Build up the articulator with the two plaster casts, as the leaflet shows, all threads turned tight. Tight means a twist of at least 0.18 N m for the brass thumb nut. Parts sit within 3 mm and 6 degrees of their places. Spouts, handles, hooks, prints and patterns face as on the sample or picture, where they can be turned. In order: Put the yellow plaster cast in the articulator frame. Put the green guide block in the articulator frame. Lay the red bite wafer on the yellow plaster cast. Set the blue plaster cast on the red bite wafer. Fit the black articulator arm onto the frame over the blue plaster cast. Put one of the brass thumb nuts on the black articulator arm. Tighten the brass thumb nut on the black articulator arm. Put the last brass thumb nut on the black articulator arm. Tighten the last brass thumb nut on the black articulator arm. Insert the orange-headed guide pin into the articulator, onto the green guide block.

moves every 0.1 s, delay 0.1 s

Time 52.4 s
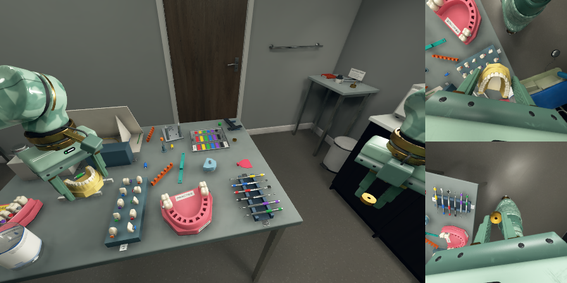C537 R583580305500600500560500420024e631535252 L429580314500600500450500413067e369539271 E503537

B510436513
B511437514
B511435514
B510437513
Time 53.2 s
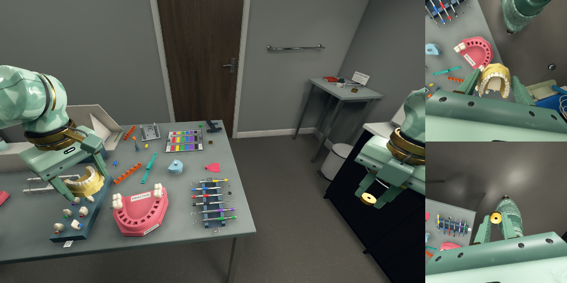C537 R583580305500600500560500420024e630535252 L429580314500600500450500413067e369539271 E503537

B508449511
B507454510
B507460508
B506464507
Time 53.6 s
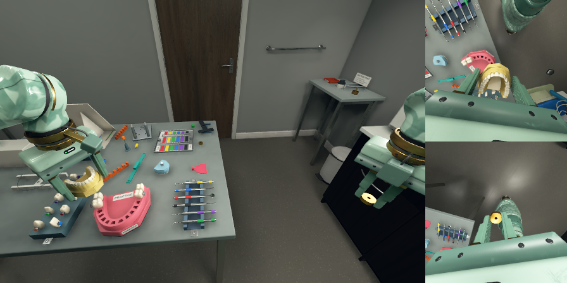C537 R583580305500600500560500420024e631535252 L429580314500600500450500413067e369539271 E503537

B505469507
B504476506
B503483504
B502488502
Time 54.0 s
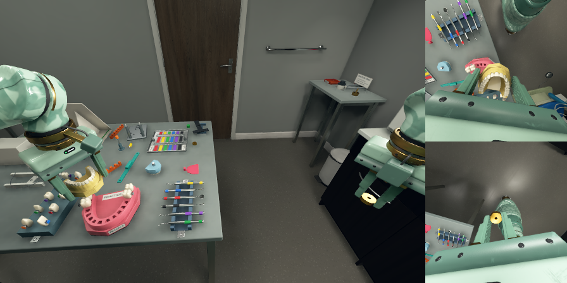C537 R583580305500600500560500420024e632535252 L429580314500600500450500413067e370539271 E503537

hold
B500497503
B500494507
B501489514
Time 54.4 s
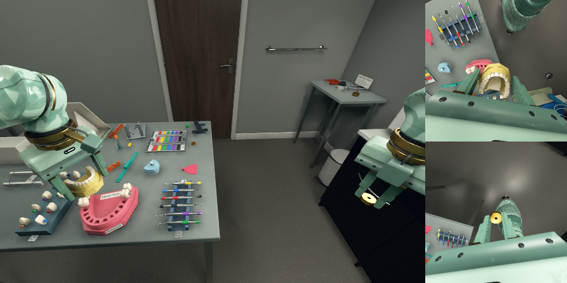C537 R583580305500600500560500420024e634535252 L429580314500600500450500413067e372539271 E503537

B502484521
B503479527
B504474533
B505470539
